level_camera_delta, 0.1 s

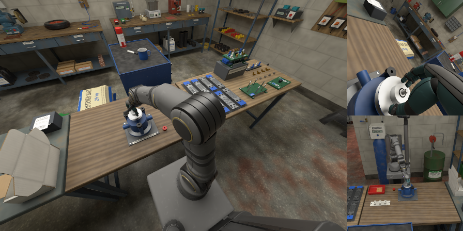R -225 498 430, 0 100 1, -71 0 70, 48, tips 13 9 104, 20 69 105, 5 69 105. Base. Camera 660, 0 78 63, 100 0 0

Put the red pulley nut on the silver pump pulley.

R501492505500495499495t500506500i500497500m500498499 B500500500
